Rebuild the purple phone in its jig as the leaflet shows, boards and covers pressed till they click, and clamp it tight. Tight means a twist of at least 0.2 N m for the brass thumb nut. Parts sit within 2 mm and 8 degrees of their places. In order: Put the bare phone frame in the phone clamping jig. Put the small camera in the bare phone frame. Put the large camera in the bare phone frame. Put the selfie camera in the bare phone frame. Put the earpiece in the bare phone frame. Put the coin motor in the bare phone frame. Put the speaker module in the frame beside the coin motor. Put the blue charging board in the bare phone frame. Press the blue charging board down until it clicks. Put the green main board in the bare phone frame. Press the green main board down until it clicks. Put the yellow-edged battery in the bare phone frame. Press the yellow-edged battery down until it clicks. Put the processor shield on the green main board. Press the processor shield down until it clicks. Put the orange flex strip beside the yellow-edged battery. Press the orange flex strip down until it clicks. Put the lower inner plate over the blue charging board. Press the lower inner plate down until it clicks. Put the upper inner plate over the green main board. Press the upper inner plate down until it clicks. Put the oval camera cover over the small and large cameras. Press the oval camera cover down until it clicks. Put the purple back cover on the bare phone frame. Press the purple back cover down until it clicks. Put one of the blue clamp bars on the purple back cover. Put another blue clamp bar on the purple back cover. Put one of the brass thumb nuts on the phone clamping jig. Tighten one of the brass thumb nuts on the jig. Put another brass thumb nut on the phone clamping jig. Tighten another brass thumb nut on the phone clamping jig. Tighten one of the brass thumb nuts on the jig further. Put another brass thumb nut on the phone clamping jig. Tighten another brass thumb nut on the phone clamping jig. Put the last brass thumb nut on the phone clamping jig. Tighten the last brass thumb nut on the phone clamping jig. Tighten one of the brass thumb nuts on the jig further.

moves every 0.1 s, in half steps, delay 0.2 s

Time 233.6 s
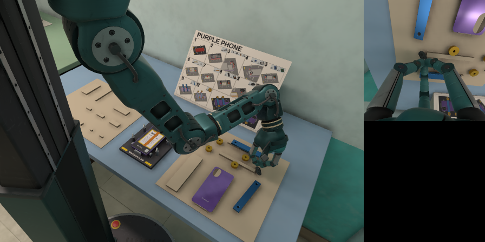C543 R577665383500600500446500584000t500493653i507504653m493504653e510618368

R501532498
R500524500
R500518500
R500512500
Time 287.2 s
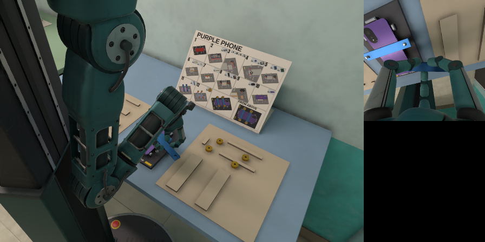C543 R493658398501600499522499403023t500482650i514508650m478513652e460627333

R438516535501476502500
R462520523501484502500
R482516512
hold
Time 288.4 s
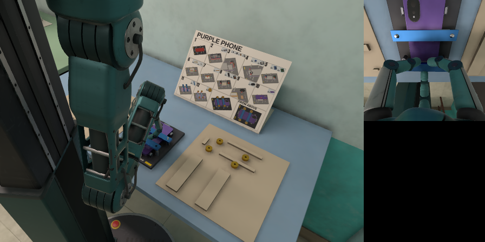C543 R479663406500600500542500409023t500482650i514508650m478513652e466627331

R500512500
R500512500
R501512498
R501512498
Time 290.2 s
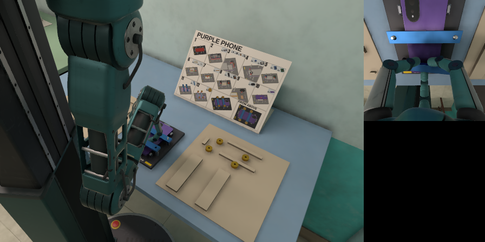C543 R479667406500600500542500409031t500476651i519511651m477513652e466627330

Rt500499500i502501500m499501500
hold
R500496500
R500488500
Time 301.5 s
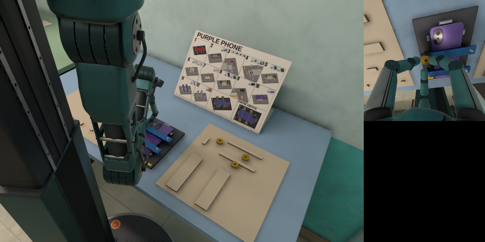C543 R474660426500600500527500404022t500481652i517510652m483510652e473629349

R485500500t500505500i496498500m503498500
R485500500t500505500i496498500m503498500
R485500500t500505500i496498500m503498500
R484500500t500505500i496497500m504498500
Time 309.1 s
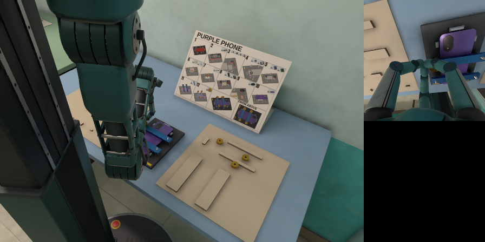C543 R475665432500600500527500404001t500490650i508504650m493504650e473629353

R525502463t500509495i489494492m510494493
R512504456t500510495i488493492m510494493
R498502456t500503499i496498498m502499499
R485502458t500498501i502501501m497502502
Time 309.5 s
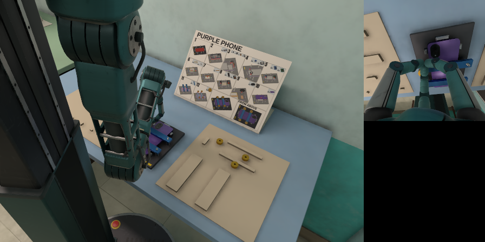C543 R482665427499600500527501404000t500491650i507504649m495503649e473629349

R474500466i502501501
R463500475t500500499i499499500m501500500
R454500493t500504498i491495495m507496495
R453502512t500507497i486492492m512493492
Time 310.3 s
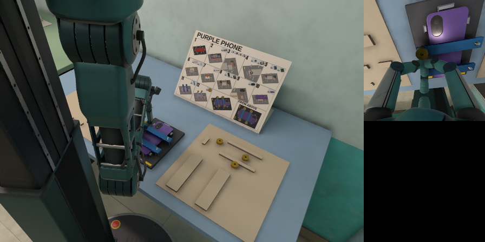C543 R470665422500600500527500404000t500492650i506504650m494504649e472629344

R519500543t500499500i501501501
R534502534t500504498i496498498m506496496
R542504522t500509496i491495494m512493492
R544502506t500510495i490494492m513492491
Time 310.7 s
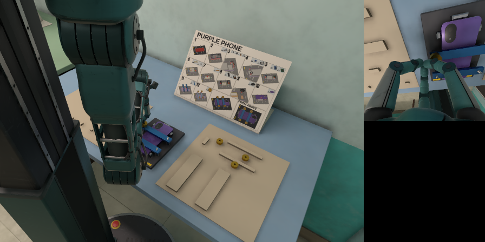C543 R471665430500600500527500404002t500489651i505503650m491505651e473629352

R543498493t500502499i497498498m505497498
R537500479t500498501i502501501m499501501
R525504463
R511504453m498501501
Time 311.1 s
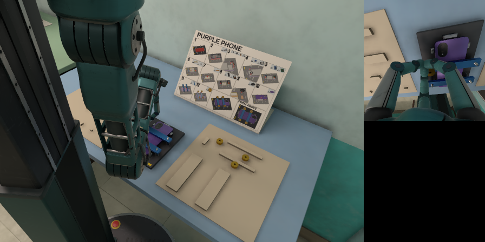C543 R480665432499600501526501404000t500491650i506503649m493504649e473629353

R499504452t500502499i497498498m500500499
R485504456t500507497i491495494m506497496
R473500463t500510495i487493491m511494492
R463500477i489493492
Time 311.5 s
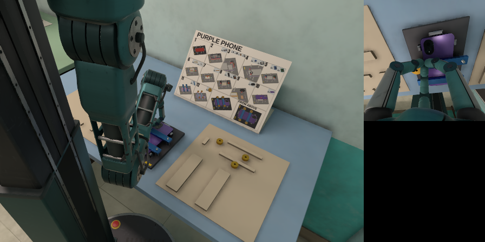C543 R481665422500600501526501404000t500491650i507504650m493504649e471629344

R456500494t500507496i489494493m510494494
R459498507t500500499i497498498m503498499
R468496510t500496501i502501501m498501502
R483488510t500497501m498501502
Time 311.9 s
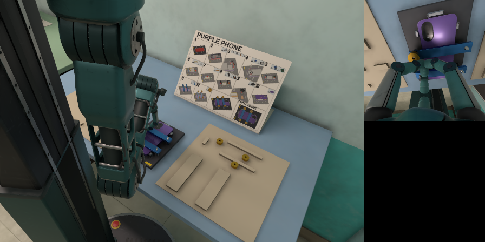C543 R475665419500600500526500404000t500493649i506504649m494504648e472629340

R494478507
R499478504t500504498i495497497m505497497
Rt500509496i488493493m512493492
R498496501t500510496i487493493m512493492
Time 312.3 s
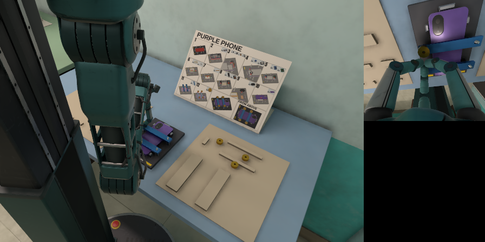C543 R471662421500600500527500404003t500489651i508505650m492505651e472629343

Rt500505498i492495496m508495495
R500500500t500498501i500500501m499500501
R506496500t500497501i502501501m498501501
R524486496t500493502i507504502m493504502
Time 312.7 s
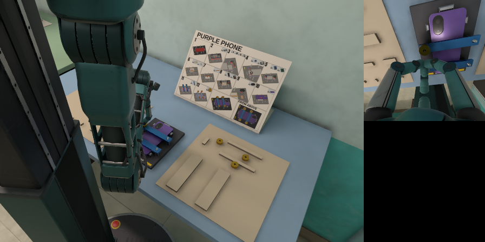C543 R471661421500600500527500404000t500492650i506504650m494504649e472629343

R549478495500504500500t500488501i514508502m486508502
R583484494500508500500t500486501i516509502m484509502
R608492491500514500500
R624498489498518499500
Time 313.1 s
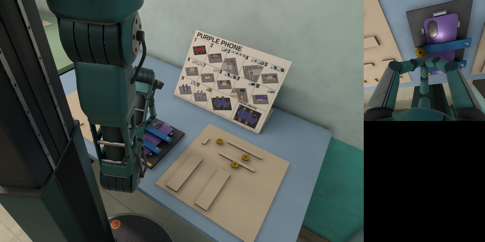C543 R478658421500600501525501403019t500482652i515509652m484509652e472629345

R624500489499520498500i502501500m499501500
R624500489499520498500
R621500490501522498500i499499500
R623500491501522498500m501499500
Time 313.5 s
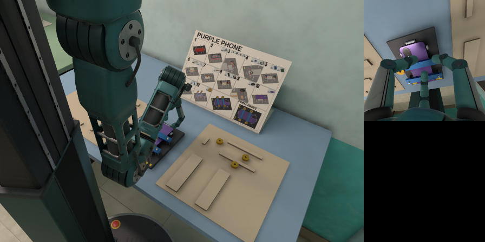C543 R503657419499600500512500401037t500475652i524514653m476514653e475629352

R624502489499522498500
R624502489499522498500
R615508491499520498500
R598526492501516498500i499500500m501499500
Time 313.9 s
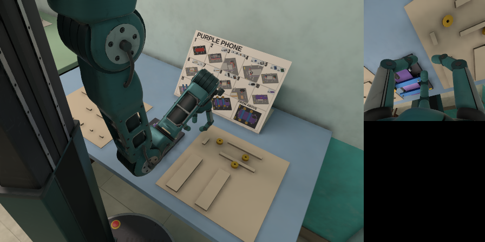C543 R529658417499600500496500400035t500475652i523513653m477513653e486628360

R570542495501512498500
R536546498
R511538499499504498500
R500524500
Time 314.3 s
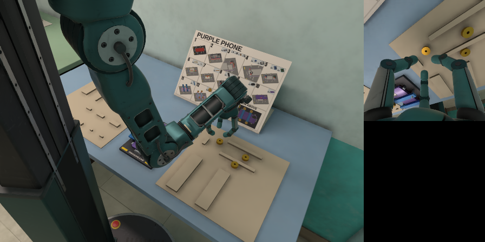C543 R548664415499600500486500401034t500475652i522513653m478513653e493626363

hold
hold
hold
R498514499
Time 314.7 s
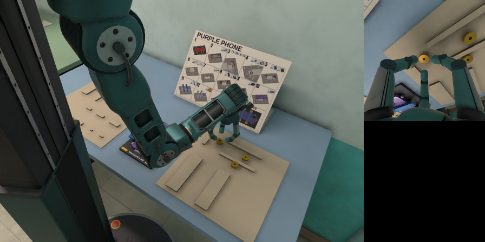C543 R548668415500600500484500401034t500475652i522513653m478513653e492626362

R498528501
R498532501
R500526500
R500516500
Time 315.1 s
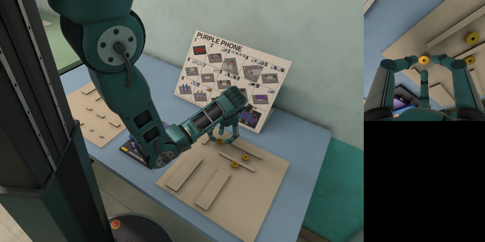C543 R548672416500600500484500401034t500475652i522513653m478513653e491626362

R500508500
hold
hold
hold
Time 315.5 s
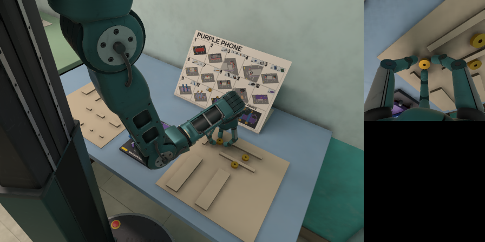C543 R548675416500600500484500401034t500475652i522513653m478513653e491626362

Rt500504500i495497500m504497500
hold
Rt500504500i495497500m505497500
Rt500501500i498499499m502499499
Rt500504499i494497498m506497498
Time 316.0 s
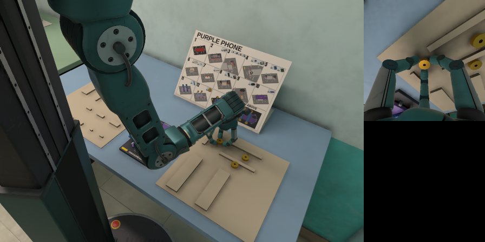C543 R548675416500600500484500401025t500479652i518510653m482510653e491626362

Rt500507497i491495495m509495495
Rt500508497i489494495m511494495
hold
Rm509495496
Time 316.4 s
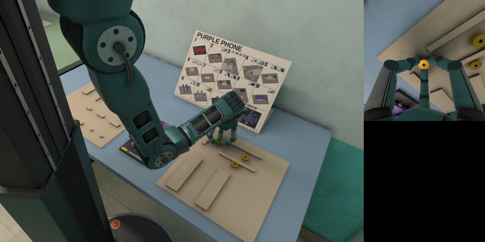C543 R548675416500600500484500401020t500480652i515509651m484509651e491626362

R500500500
Rt500507497m508495496
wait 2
R498474499
R492446498500496500500
R466424497500486500500
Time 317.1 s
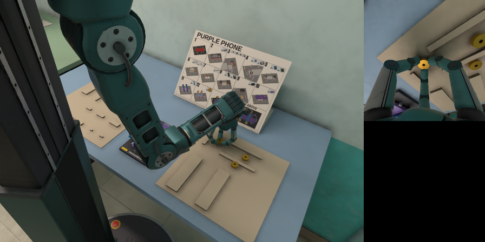C543 R548673416500600500484500401020t500480652i515509652m485509651e491626362

R433420494500474500500
R401446491499462502500
R379478487499456502500
R369498486499454502500
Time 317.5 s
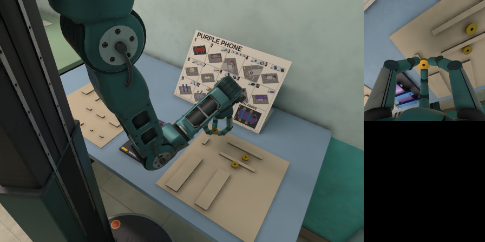C543 R536658414501600500502500400020t500480652i515509652m485509651e487627360

R371500487499454502500
R383504488499460502500
R399508488499468502500
R429516493499478502500
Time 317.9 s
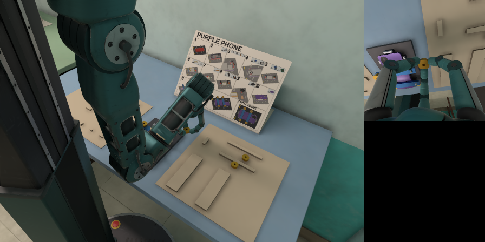C543 R509658411501600500533500405020t500480652i515509652m485509651e474629351

R455522496499488502500
R480516498
hold
hold
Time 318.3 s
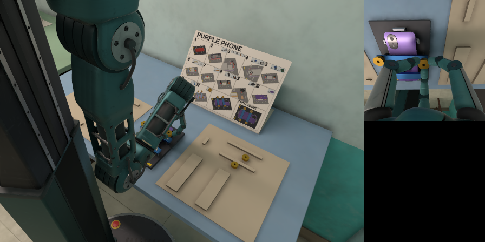C543 R499662410501600500542500409020t500480652i515509652m485509651e469629345

R501504498
R501508498i492494496m508494496
R501510498499498502500
R501510498
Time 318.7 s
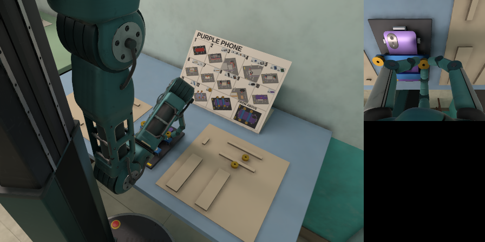C543 R499662410500600500542500409020t500480652i515509652m485509651e469629345

R502510501500500500500
R500510500i492494496m508494496
Ri492494496m507494496
Ri492494496m508494496
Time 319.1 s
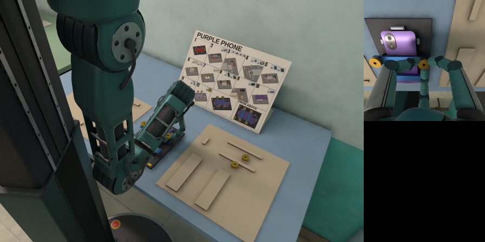C543 R499664410500600500543500410020t500481652i515509652m485509651e469629344

Ri492494496m508494496
Ri492494496m507494496
Rt500505498i494495497m506496497
Rt500502499i498498499m502498499
Rt500499500i501500500m499500500
Rt500499500i501501500m499501500
Rt500498500i502501500m498501500
Rt500498500m498501500
hold
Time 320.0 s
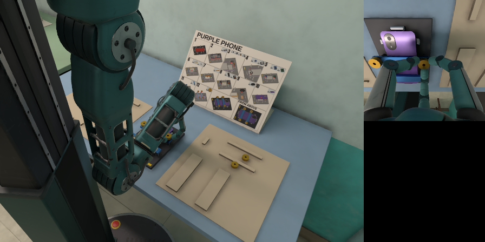C543 R499665410500600500543500410024t500479652i517510652m483510652e469629344

Ri502501500m498501500
R500498500i502501500m498501500
R500486500t500499500i502501500
R500474500t500501501i498499501m501499501
R496478501t500503501i497498501m503498501
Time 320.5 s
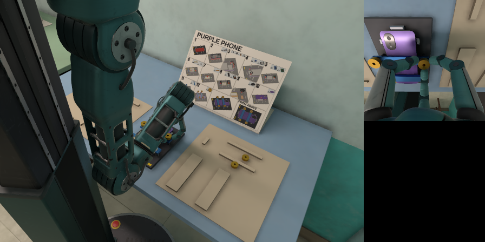C543 R499664409500600500543500410028t500477652i519511652m481511652e469629344

R488490499t500504501
R484496498t500505500i495497500m504498500
R486498498t500506500i495497500m505497500
R486500498t500506500i495497500
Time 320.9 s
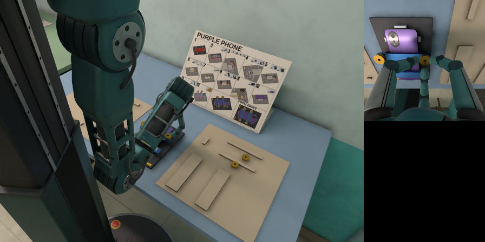C543 R497661409500600500543500410022t500480653i517510653m483510653e469629344

R484500498t500506500i495497500m505497500
R484500498t500506500i495497500m505497500
R484500500t500506500i494497500m505497500
R485500500t500506500i494497500m505497500
